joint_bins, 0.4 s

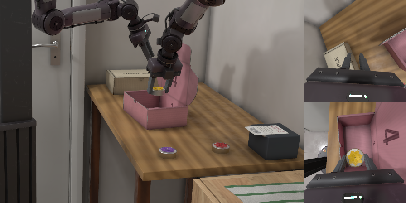R joints 66 30 -106 93 -40 -13 -116, 420 0 124, 7 39 -92, 99 -17 0, 53. L joints 7 10 11 91 -46 -66 -12, 567 278 178, 46 -8 -88, -69 -66 -30, 24. Torso joints 945. Base. Camera -569 -1399 581, 55 79 -28, 83 -55 6

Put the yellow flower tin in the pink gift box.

118 72 132 74 126 130 134 114 128 128 128 128 128 128 128 56 128 128 128 128
